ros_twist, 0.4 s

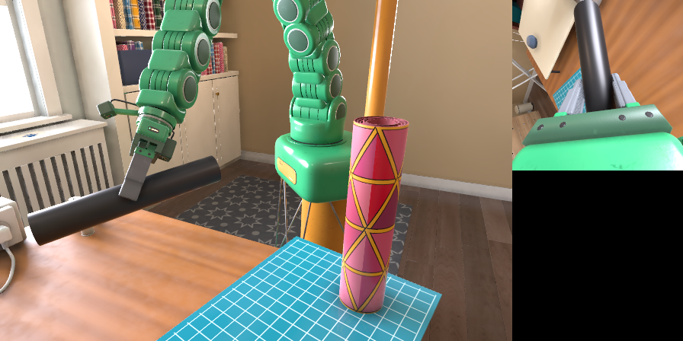R 598 405 177, 42 49 -76, 16 -87 -47, 51. Camera 533 965 409, -26 -90 -35, -96 28 -2

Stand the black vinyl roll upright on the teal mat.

twist: {linear: {x: -0.092, y: 0.078, z: 0.041}, angular: {x: 0.37, y: 0.44, z: -0.42}}
gripper: {position: 0.041}
